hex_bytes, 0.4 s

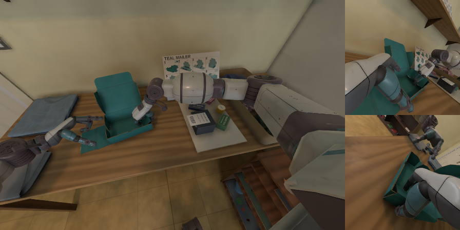R -169 564 436, 2 98 21, -91 10 -39, 31, tips 21 20 154, 22 88 154, 9 55 91. L -376 473 313, 84 51 16, 4 24 -97, 76, tips 21 8 153, 21 -123 155, 8 -54 93. Base. Camera 591, 0 76 66, 100 0 0

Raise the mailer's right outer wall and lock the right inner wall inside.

800800800800800800C348008008008008008008008008008437E18CBA069E35F15D6800800800800800800800800800800800800
